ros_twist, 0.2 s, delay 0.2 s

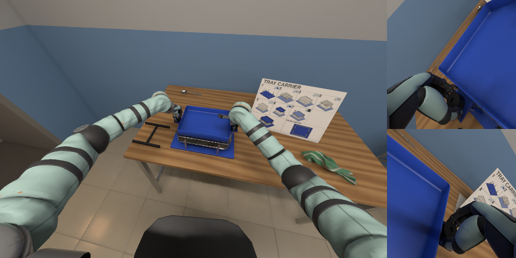R 608 -182 125, 0 0 -100, 89 -46 0, 23, tips 11 23 104, 18 58 105, 3 57 104. L 651 140 128, -1 0 -100, -94 33 1, 22, tips 11 -24 104, 18 -60 105, 3 -58 105. Base. Head 4 44. Camera 112 8 647, 66 5 -75, 7 -100 0

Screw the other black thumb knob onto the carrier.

right_twist: {linear: {x: 0.000, y: 0.000, z: 0.002}, angular: {x: 0.03, y: 0.02, z: 1.85}}
right_gripper: {position: 0.029}
right_thumb: {thumb_x: -0.001, thumb_y: -0.008, thumb_z: 0.001}
right_index: {index_x: 0.001, index_y: 0.005, index_z: 0.000}
right_middle: {middle_x: 0.000, middle_y: 0.006, middle_z: 0.000}
left_twist: {linear: {x: -0.005, y: -0.001, z: -0.002}, angular: {x: 0.03, y: 0.02, z: 1.87}}
left_gripper: {position: 0.028}
left_thumb: {thumb_x: -0.001, thumb_y: 0.008, thumb_z: 0.002}
left_index: {index_x: -0.003, index_y: -0.008, index_z: 0.001}
left_middle: {middle_x: -0.001, middle_y: -0.013, middle_z: 0.001}
cmd_vel: {linear: {x: 0.000, y: 0.000}, angular: {z: 0.00}}
head: {pan: 0.00, tilt: 0.00}
